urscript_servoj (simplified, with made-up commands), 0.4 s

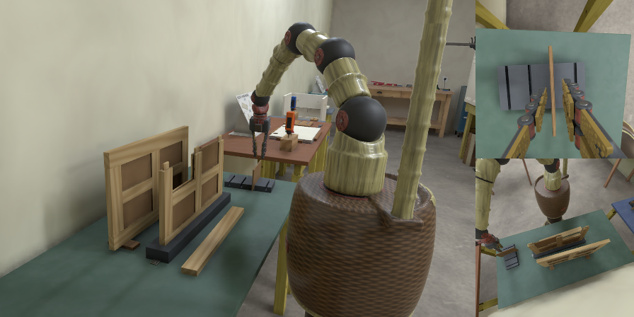R joints 71 45 19 67 -10 40 -140, 258 -734 172, -5 -19 -98, -97 24 0, 24. Torso joints 300. Base. Camera 350 959 627, 1 -96 -28, -100 -2 4
servoj([1.2309, 0.7846, 0.3395, 1.1638, -0.1714, 0.6895, -2.4407])
rq_move(208)
set_torso([0.300])
set_base([0.000, 0.000, 0.0000])

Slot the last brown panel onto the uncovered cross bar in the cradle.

servoj([1.2347, 0.8240, 0.3463, 1.1393, -0.1848, 0.6569, -2.4333])
set_base([0.000, 0.000, -0.0001])
